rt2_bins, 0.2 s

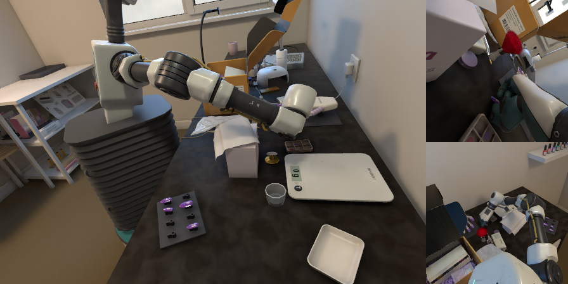R 468 -564 751, 29 0 -96, 25 97 7, 6, tips 18 32 106, 18 63 108, 7 43 73, -10 40 63, -22 40 58. Base. Camera -5 -1057 1195, 31 78 -55, 87 -46 -16

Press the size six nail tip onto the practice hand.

0 128 128 128 128 128 128 237 128 128 128 128 128 128 128 128 129 128 128 130 129 127 130 128 128 128
